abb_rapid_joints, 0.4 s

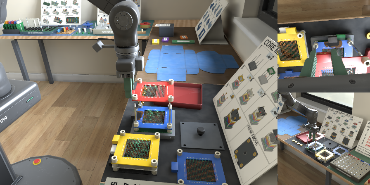R joints -13 44 83 0 53 4, 583 53 895, 0 0 -100, -15 99 0, 27. Torso joints 453. Base. Camera 789 -516 1241, -26 83 -50, 96 27 -4
MoveAbsJ [-12.9,44.2,83.0,0.1,52.8,4.4], vmax, fine, tool0;
g_MoveTo 26.9;
Set_torso [453.4];
Set_base [0.0,0.0,0.0];

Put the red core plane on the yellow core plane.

MoveAbsJ [-10.9,42.5,83.2,0.1,54.2,2.4], vmax, fine, tool0;
g_MoveTo 0.0;
